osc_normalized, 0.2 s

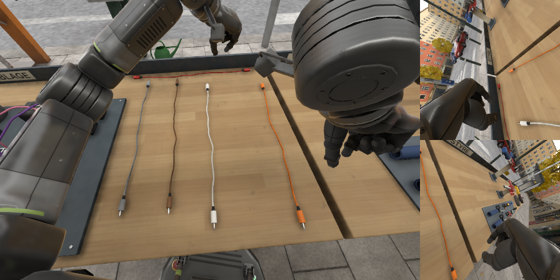R 315 -193 167, -25 -23 -94, 61 -79 3, 10, tips 15 29 124, 15 64 125, 6 44 74, -10 40 66, -22 39 59. L 657 44 167, 37 20 -91, -53 84 -3, 11, tips 15 -28 124, 15 -65 125, 7 -44 74, -10 -41 66, -22 -39 59. Base. Camera 150 10 417, 56 9 -82, 12 -99 -2

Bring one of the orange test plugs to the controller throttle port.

[-0.132, 0.010, -0.096, -0.123, 0.181, -0.242, 0.78, 0.000, 0.000, 0.000, 0.000, 0.000, 0.000, 0.000, 0.000, 0.000, 0.000, 0.000, 0.000, 0.000, 0.000, 0.000, 0.094, -0.286, -0.100, 0.079, -0.167, -0.240, 0.77, 0.000, 0.000, 0.000, 0.000, 0.000, 0.000, 0.000, 0.000, 0.000, 0.000, 0.000, 0.000, 0.000, 0.000, 0.000, 0.000, 0.000, 0.000]
